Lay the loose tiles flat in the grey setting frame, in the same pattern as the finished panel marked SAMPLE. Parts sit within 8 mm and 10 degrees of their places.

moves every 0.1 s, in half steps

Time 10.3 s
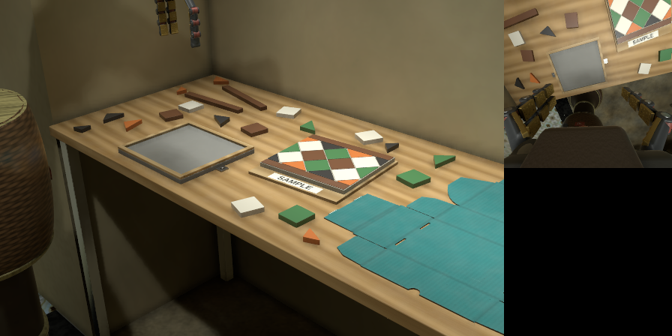C527 R452612632500600500551500414132e372483598

R499498498
B502501500
B508502500
B516503500
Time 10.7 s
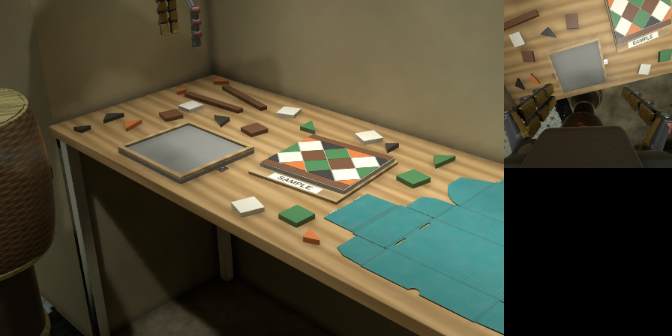C527 R453612633500600500551500414132e373483599

B524505500
B530507500
B534508500
B536508500
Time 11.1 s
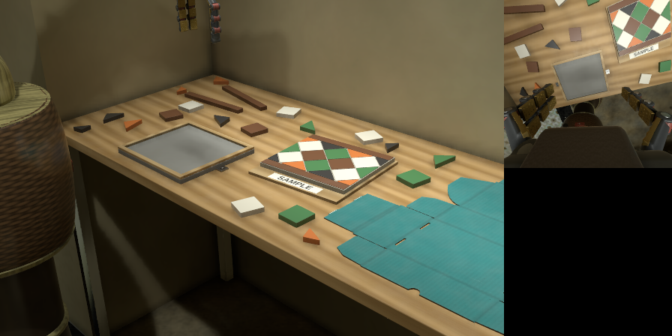C527 R464612643500600500551500414132e382483608

B535507501
B533507501
B529506500
B523505500
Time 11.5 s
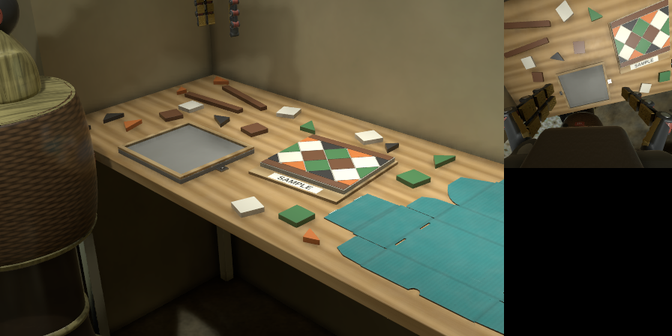C527 R474612653500600499551500414132e392483617

B515503500
B507502500
hold
hold
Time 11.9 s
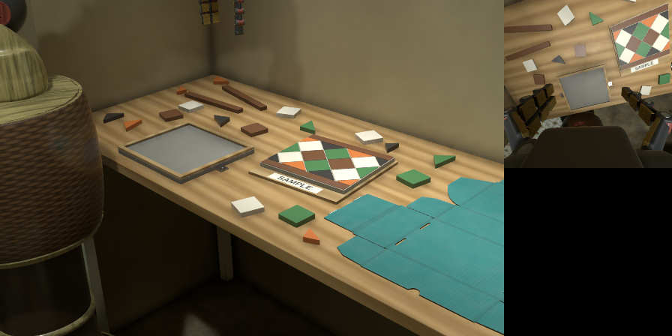C527 R475612655500600500551500414132e395483620

hold
hold
hold
hold
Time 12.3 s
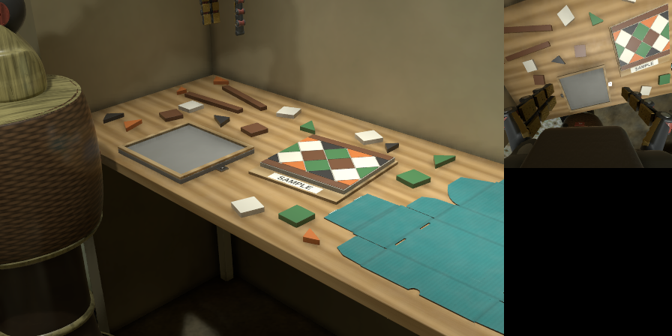C527 R476612655500600500551500414132e395483621

hold
R499500506500494500460
R500506516500488500460
R504514536500478500460
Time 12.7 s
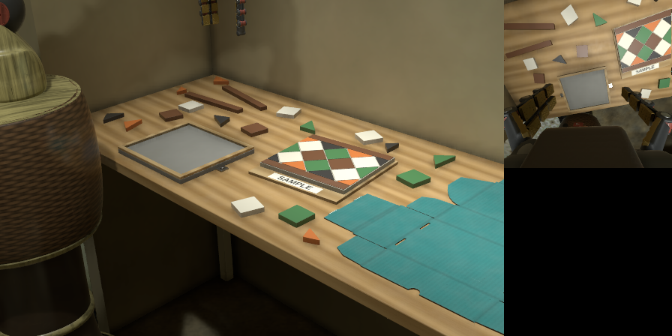C527 R476613657500600499555500416132e396484622

R506520553500468500500
R507530574500462500500
R506538586502460499500
R507540590502460499460
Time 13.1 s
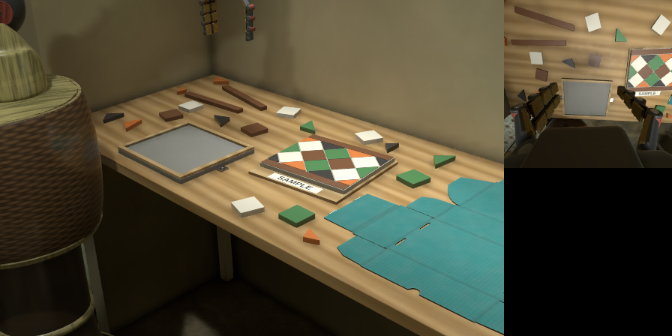C527 R478621675500600499578499437115e403489630

R507540590502460499460
R507542590502460500460
R507544588502462500460
R507548588502462499460
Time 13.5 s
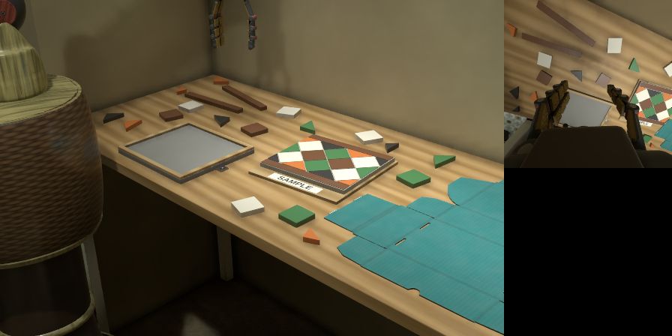C527 R480632695499600498593500463078e411498643

R506550586502460499460
R506550584502460499460
R509552582504460499468
R508558578504460501500
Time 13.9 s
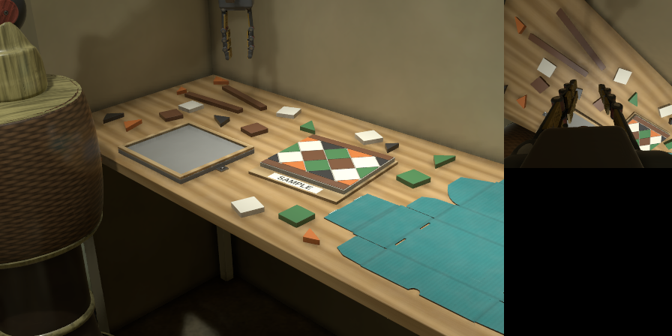C527 R481644714500600499600500492042e417509656

R508562576502460500500
R507568572502460499500
R507572565502460499500
R504574552502460499500
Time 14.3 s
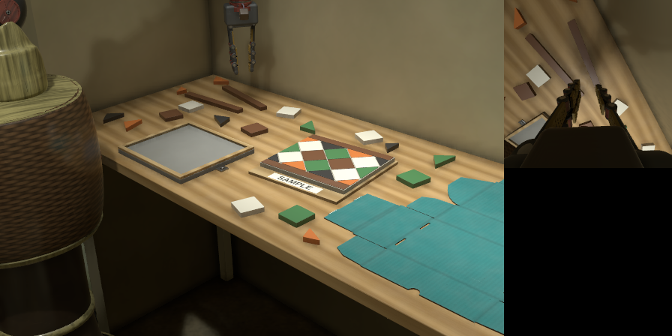C527 R483660729499600498597501522033e422525669

R505572540504460499500
R503562523504462499500
R502546509502466499500
R500526500502476499500
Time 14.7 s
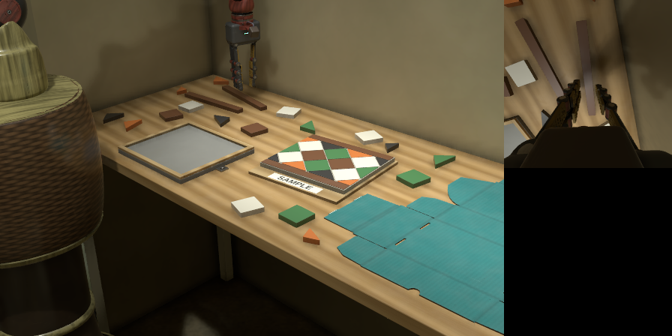C527 R483673735500600499588501548033e425537675

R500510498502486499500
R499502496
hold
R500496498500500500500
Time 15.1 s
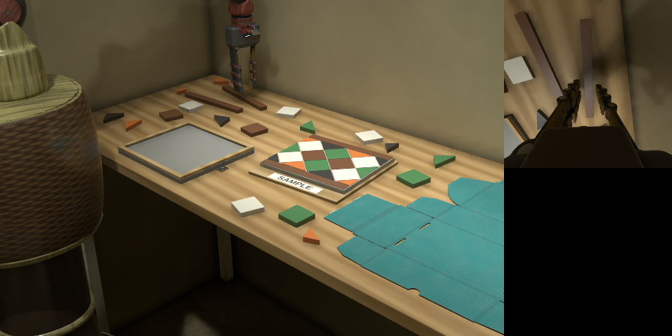C527 R483674734500600500586500551033e425538675

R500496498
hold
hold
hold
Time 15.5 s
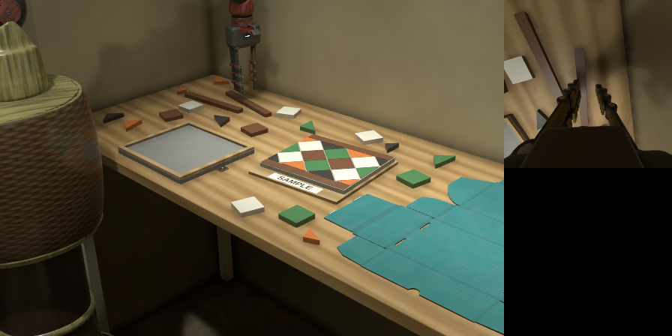C527 R483674735500600500586500551033e425538675

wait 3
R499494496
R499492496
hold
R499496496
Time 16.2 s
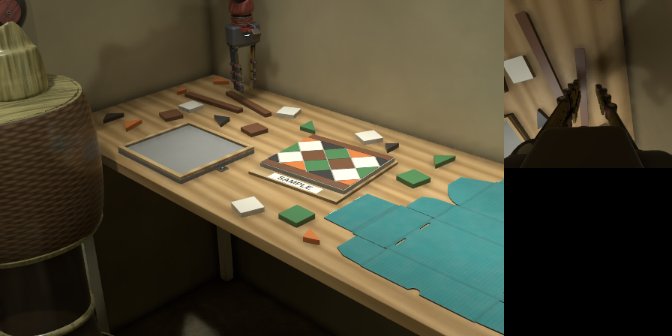C527 R483674734500600500586500551033e425537675

hold
hold
R500496490
R503494478
R510494461
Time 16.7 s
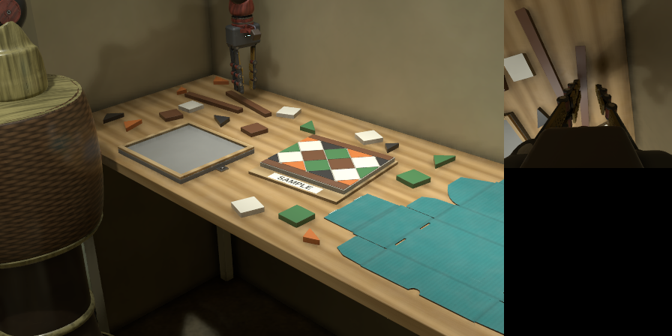C527 R484674732500600500586500551033e426536674

R512496449
R510502449
R509506457
R505506472
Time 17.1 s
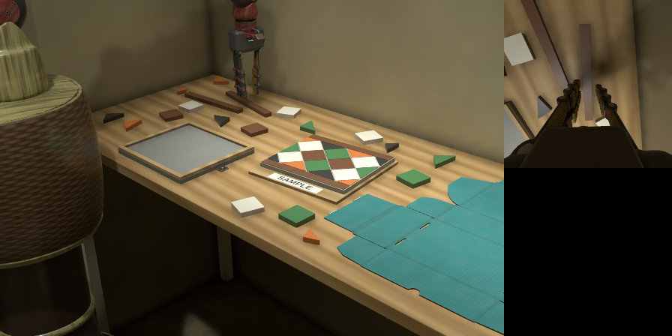C527 R486675722500600500586500551033e428534669

R503502488
hold
R499498496
hold
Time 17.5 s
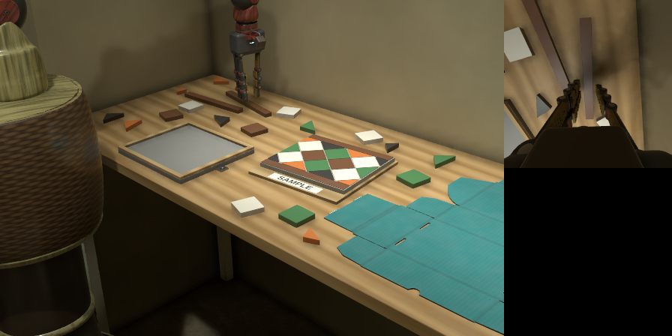C527 R487676721500600500586500551033e428534669

hold
hold
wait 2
R500508498
R500520500
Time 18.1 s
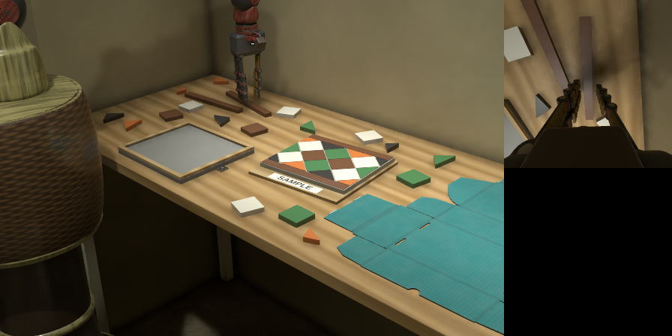C527 R487677721500600500586500551033e428535669

R499522498
R500516498502502500481
R499508498
R499502498
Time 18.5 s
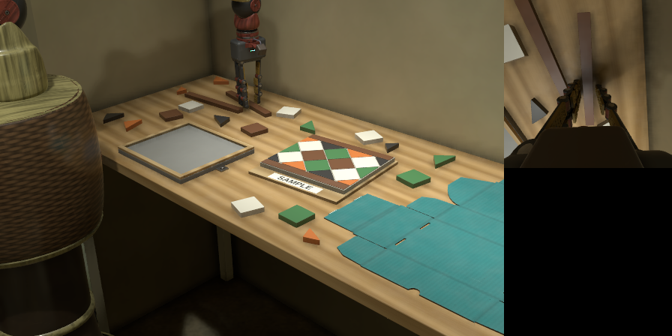C527 R487681721500600500586500550032e430538670

hold
hold
hold
hold
hold
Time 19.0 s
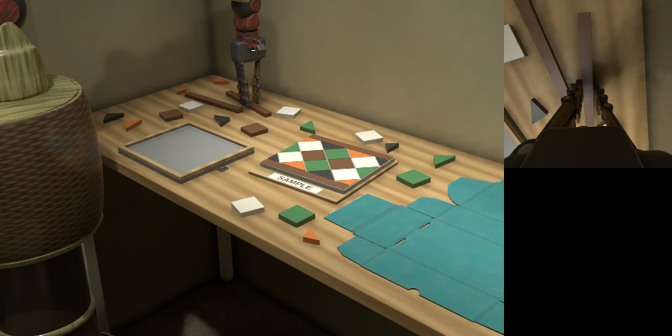C527 R487681721500600500586500550022e430538670

R499488498
R499476496
R497456487
R492444473
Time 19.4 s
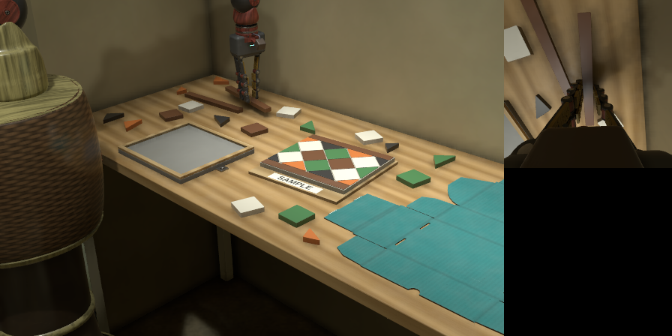C527 R487677720500600500586500550022e428534668

R482442446500498500500
R474452420500496500500
R471464407500494500500
R470476402498494501500
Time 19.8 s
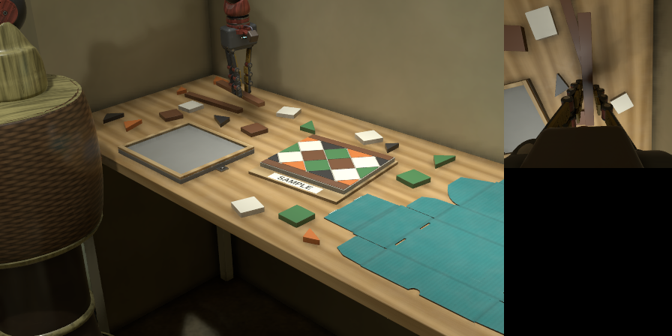C527 R481666703501600501585499553022e424521659

R469488402498492501500
R469494400498492501500
R471496400500492500500
R469498402500490500500
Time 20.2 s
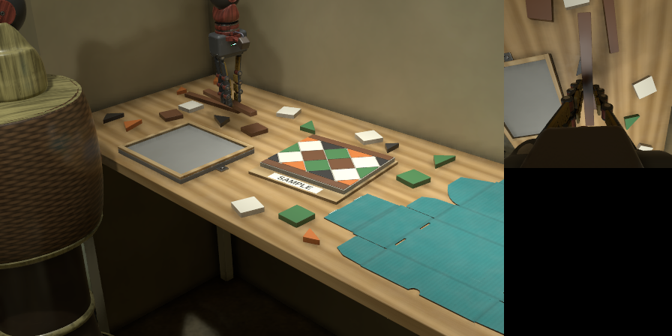C527 R475666682501600501581499559022e421512648

R467502399500490502500
R470504402498492501500
R473510407498492501500
R475516418498492500500
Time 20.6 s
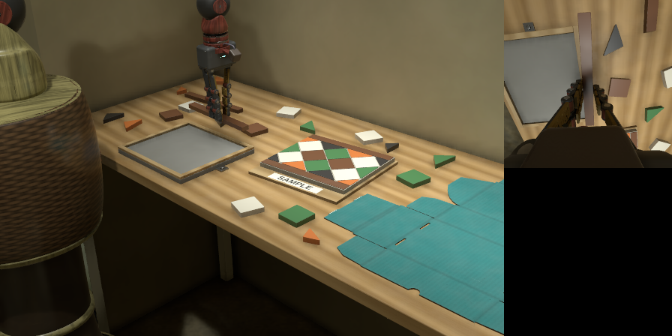C527 R468668661500600501577500564022e420508638

R481522442500492500500
R488526466500492500500
R496520484
R497512495498498500500
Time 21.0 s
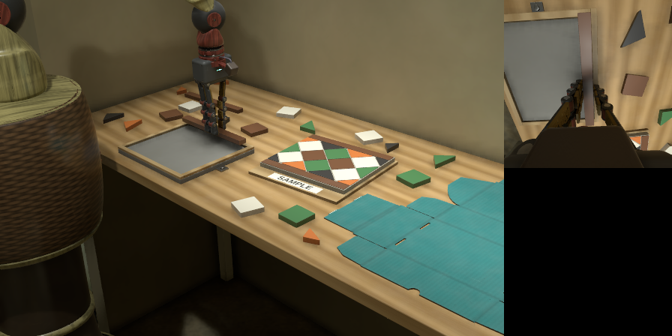C527 R466673655500600501574500567022e423510634

R498502500500498500500
hold
hold
hold
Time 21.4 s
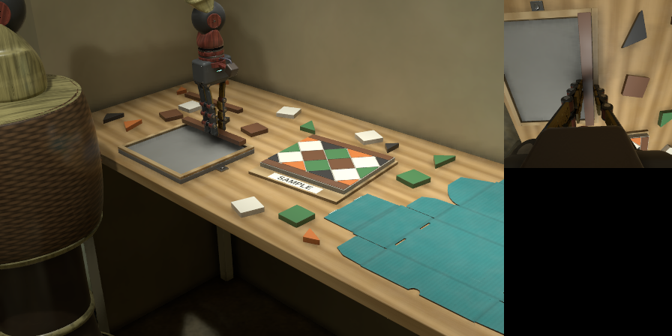C527 R466674655500600501573500568022e423510635

hold
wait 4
R498498500
R500502500
R500504500
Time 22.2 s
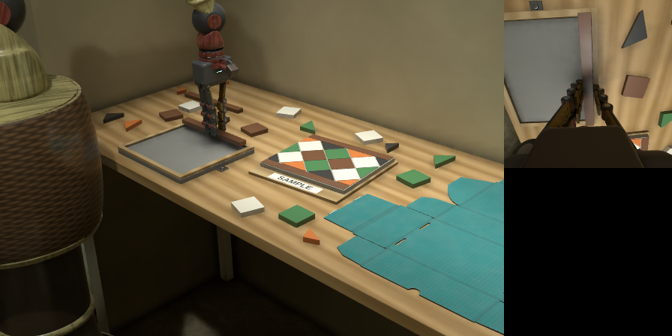C527 R466675655500600500573500568022e423511635

R498504500
R498504500
R499506498
R499506498
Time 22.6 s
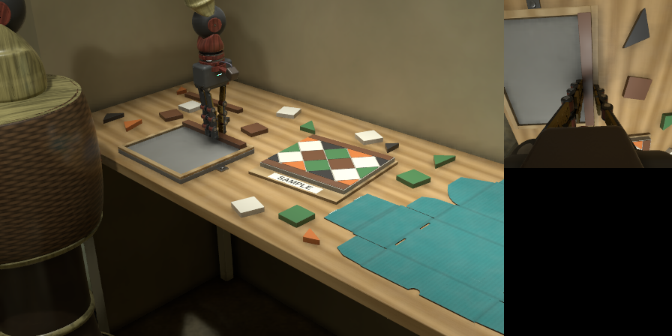C527 R466676655500600501573500568022e424512635

R499504498
hold
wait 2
R498498500500500500510
R500498500500500500507
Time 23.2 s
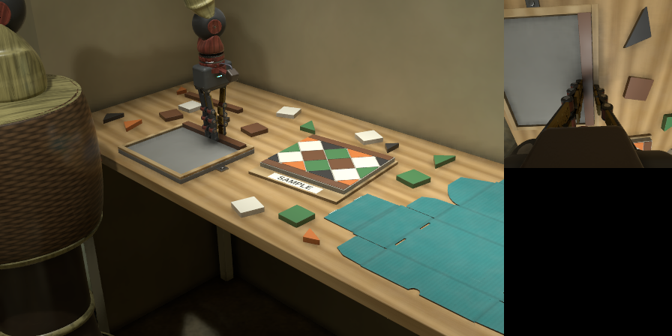C527 R466678655500600500573500568022e425513636

hold
R499496498
hold
hold
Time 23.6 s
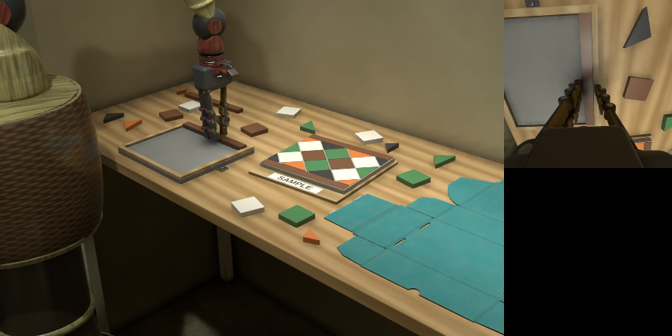C527 R466678655500600500573500568029e425513636

hold
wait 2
R499488498
R498476500
R499462514
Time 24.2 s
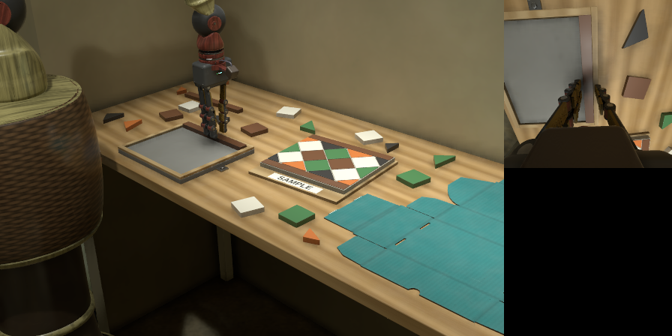C527 R466675656500600500573500568029e424511635

R496454534500500500504
R495458563
R493466587
R494476601500498500500
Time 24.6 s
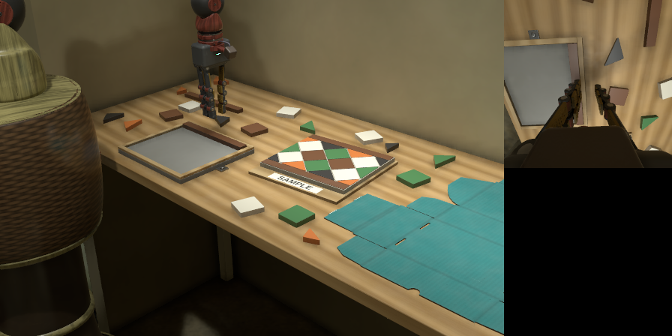C527 R465667671500600500573500568030e418507640

R491486603
R492492601500498500500
R492494601502498500500
R492496601502498500500
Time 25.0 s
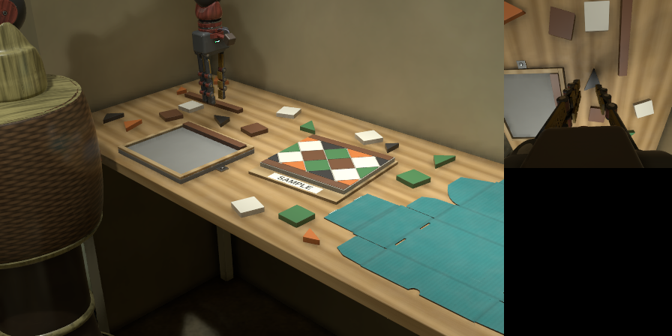C527 R464666694500600499572500569033e415510652

R492498601502498500500
R494502601502498500500
R494508599502498500500
R492516591502496500500
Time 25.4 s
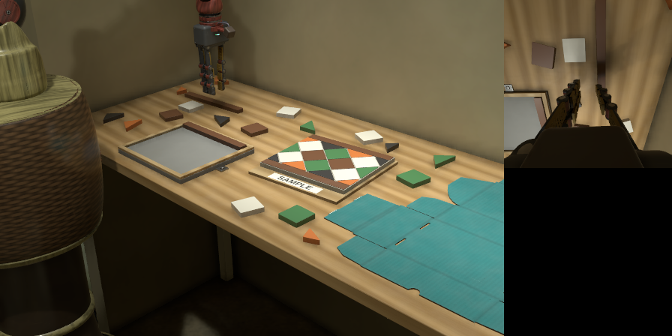C527 R462667714500600499571501570033e414517664

R495522581
R495528554
R497530528502498499500
R499522506
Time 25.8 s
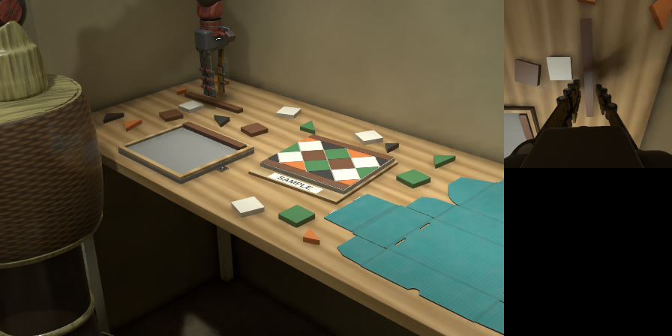C527 R461674727500600499570501572033e415526673

R500510500
R500502498
hold
hold
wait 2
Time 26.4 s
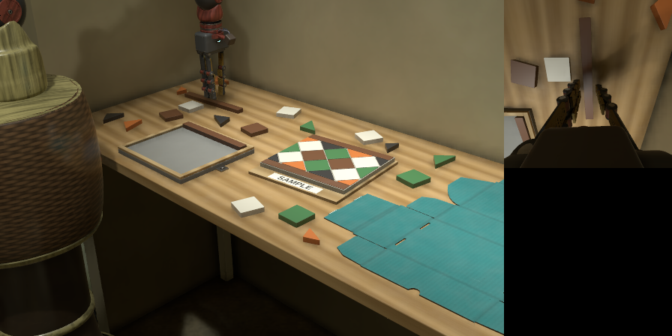C527 R462676727500600500570500572033e415527673

hold
hold
R499508496
R499518496
R501522496
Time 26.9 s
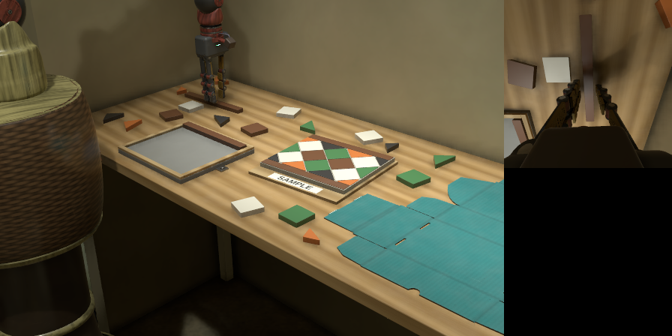C527 R461679727500600500570500572033e416529674

R500514498502500500481
R499508498
R499502498
hold
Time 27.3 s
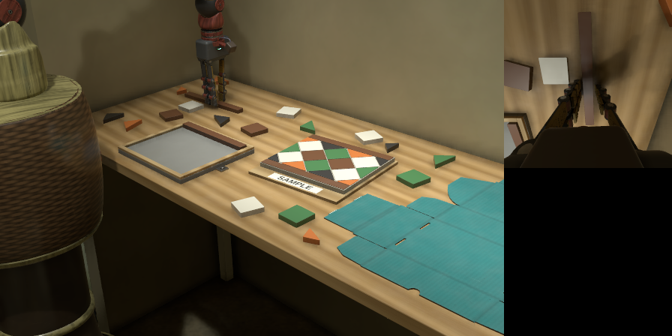C527 R462681727500600500570500572027e417531675

hold
hold
hold
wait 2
R500490498
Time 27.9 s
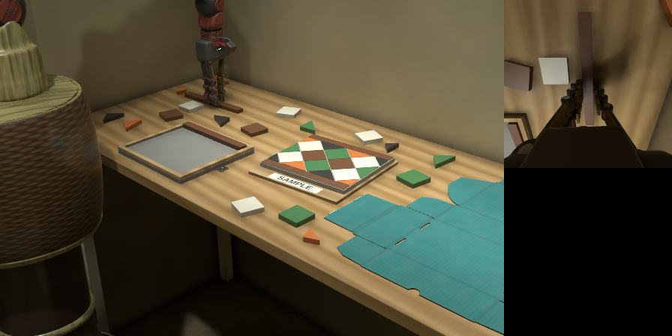C527 R462681727500600500570500572022e417531675

R499480496
R498464493
R494452484
R490444467500508500500
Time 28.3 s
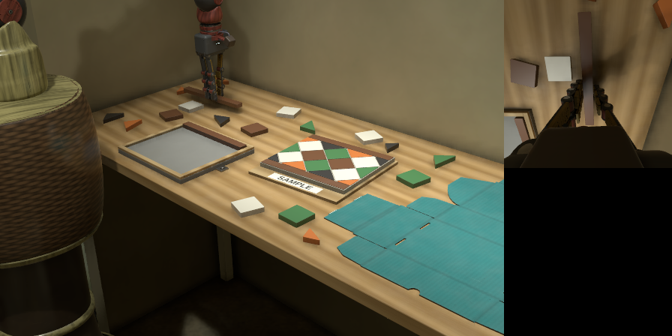C527 R461675726500600500570500572022e415526672

R482446448500520500490
R477458435500540500500
R473470427500556502500
R473480425500564502500
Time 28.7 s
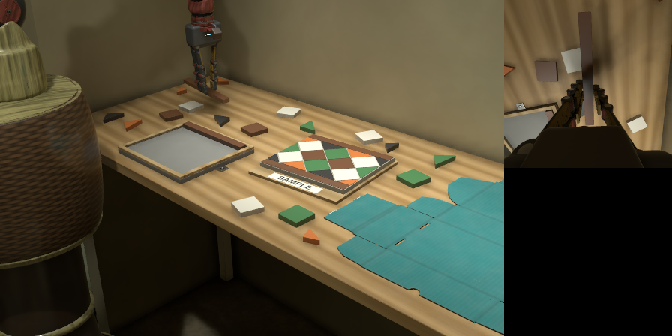C527 R456666713501600501587499550022e411514663

R473484423498566501500
R473488423498566501500
R472492423498568500500
R472494423500568500500
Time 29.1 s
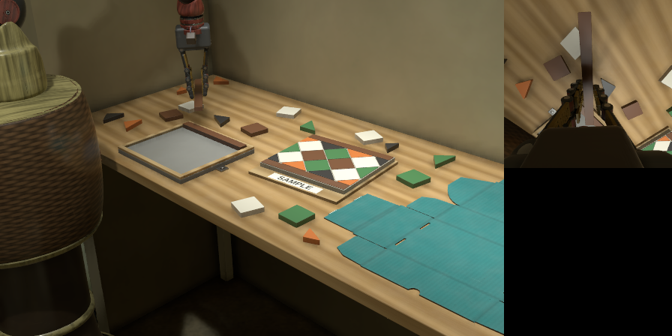C527 R451664697501600500600499501022e408507655

R472494423500568500500
R473496423500568502500
R472498423500568502500
R473498423498566500500
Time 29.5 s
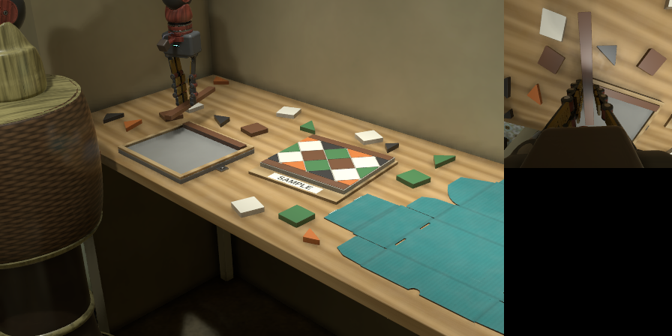C527 R445664681500600501587500451022e405503646

R472496423498566500500
R472496421500568500500
R474496422500568500500
R472498423500568502500
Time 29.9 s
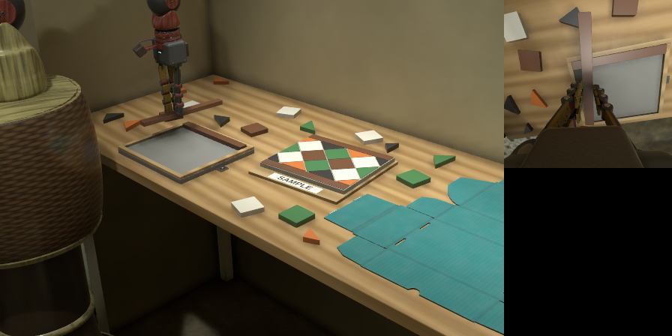C527 R439664664501600500552500415022e403499638

R472498423500568500500
R473500423498566500500
R472502423498566500500
R473504423500568500500
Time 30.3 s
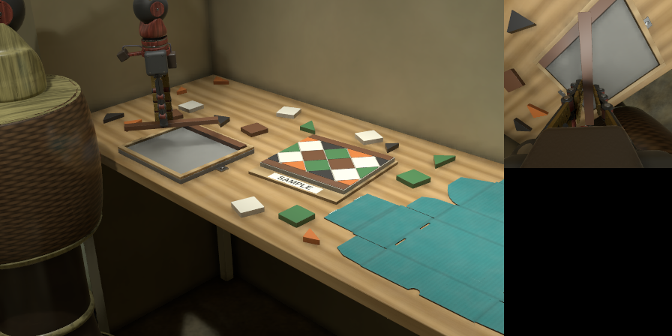C527 R433665648501600500504500400022e401497630

R473508425500568500500
R476514430498566500500
R478520439498566500500e523514481
R485524459500566500500e527520490
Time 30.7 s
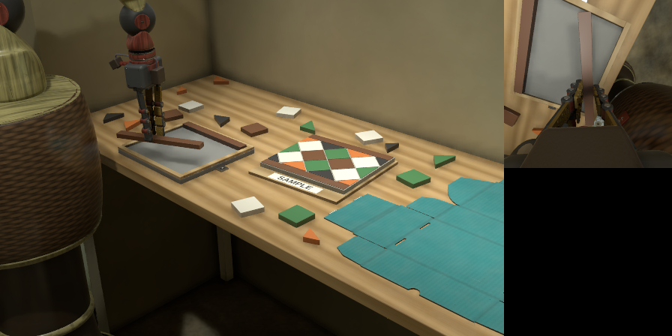C527 R427668633501600500454500411022e404497623

R493524478500560500500e525522500
R496518491500540500500e517518504
R499508498500522500500e507510504
R498502500500510500500
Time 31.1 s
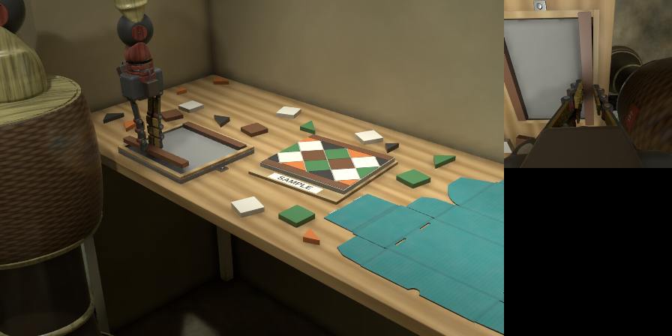C527 R426673630500600500428500431022e407501623

R499498498
hold
hold
hold
hold
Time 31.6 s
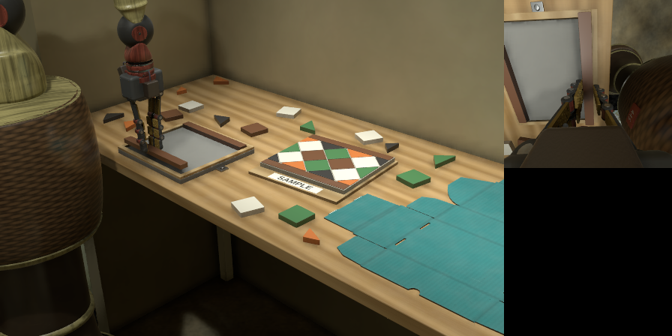C527 R426673630500600500427500432022e407501623

R500496500
hold
R498498500
hold
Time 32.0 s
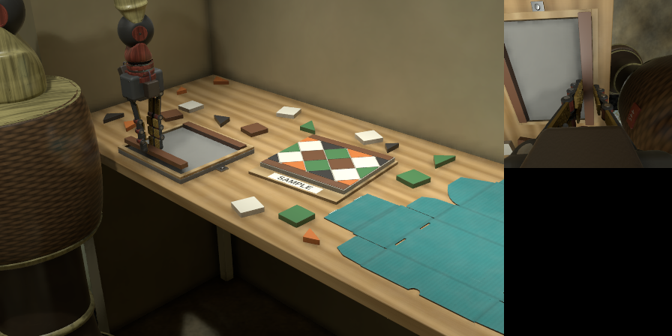C527 R426673630500600500427500432022e407501623

hold
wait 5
R500500500
R500504500
R499506498
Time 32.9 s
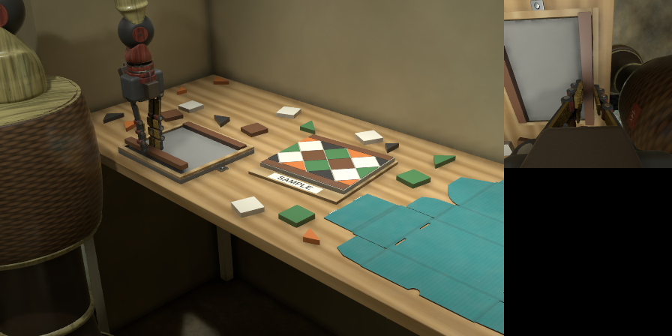C527 R426674631500600500427500431022e408502624

R499506498
R499506498
R499506498
R499506498
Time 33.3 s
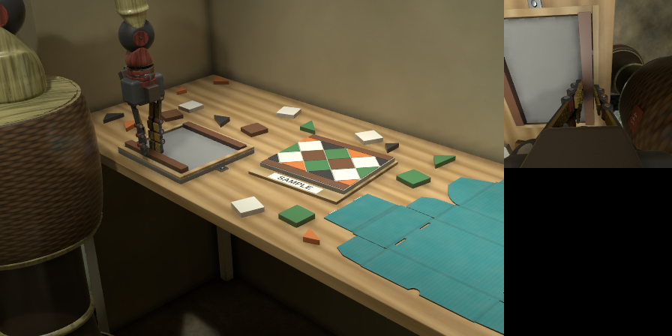C527 R426676630500600500427500431022e410504624

R498504500
hold
hold
hold
R499498498500500498510
